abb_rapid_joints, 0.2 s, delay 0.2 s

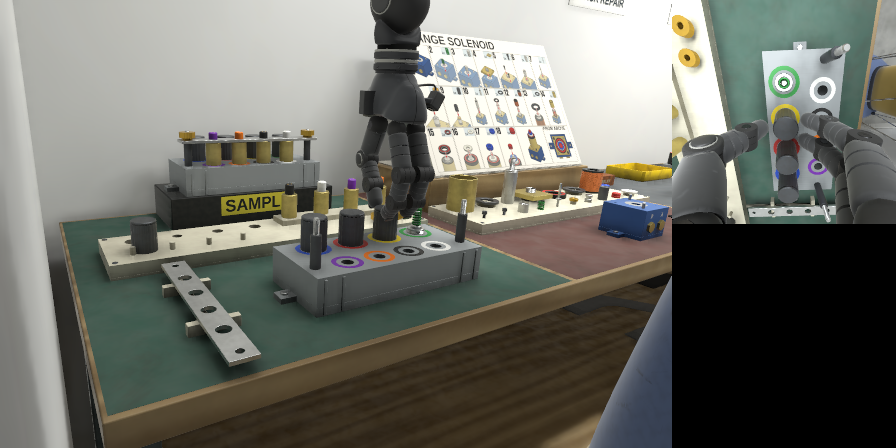R joints 125 23 -119 125 -61 18 15, 595 -38 107, 0 -1 -100, -99 10 0, 40, tips 0 -32 176, 15 31 178, -15 30 178. Torso joints 605. Base. Camera 55 386 268, 81 -51 -28, -52 -85 4
MoveAbsJ [124.9,22.5,-118.7,124.9,-61.1,18.4,14.7], vmax, fine, tool0;
g_MoveTo 40.2;
Set_thumb [0.0,-32.1,176.5];
Set_index [15.2,30.9,177.9];
Set_middle [-15.2,30.3,178.0];
Set_torso [604.6];
Set_base [0.0,0.0,0.0];

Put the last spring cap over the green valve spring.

MoveAbsJ [125.6,16.8,-117.3,117.8,-60.5,22.7,4.5], vmax, fine, tool0;
g_MoveTo 40.1;
Set_thumb [0.0,-32.5,176.4];
Set_index [15.2,31.4,177.8];
Set_middle [-15.2,30.5,177.9];
Set_base [0.1,0.1,0.0];
